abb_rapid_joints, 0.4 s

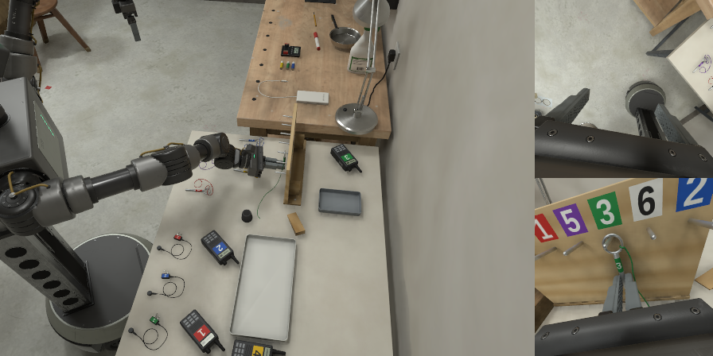R joints 87 -1 -130 53 -44 -55 -10, 821 -179 85, 89 -37 -25, -38 -92 0, 7. L joints -26 147 31 91 -79 49 124, 486 418 376, 0 0 -100, 0 -100 0, 110. Torso joints 674. Base. Camera 418 -988 1173, 24 56 -79, 92 -40 0
T_ROB_R: MoveAbsJ [87.5,-0.6,-129.6,53.1,-44.4,-54.5,-10.3], vmax, fine, tool0;
T_ROB_R: g_MoveTo 6.6;
T_ROB_L: MoveAbsJ [-25.6,146.8,31.0,90.6,-79.0,48.8,124.4], vmax, fine, tool0;
T_ROB_L: g_MoveTo 110.0;
Set_torso [674.2];
Set_base [0.0,0.0,0.0];

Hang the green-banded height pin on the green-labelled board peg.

T_ROB_R: MoveAbsJ [87.5,-0.6,-129.6,53.2,-44.4,-54.6,-10.3], vmax, fine, tool0;
T_ROB_R: g_MoveTo 25.6;
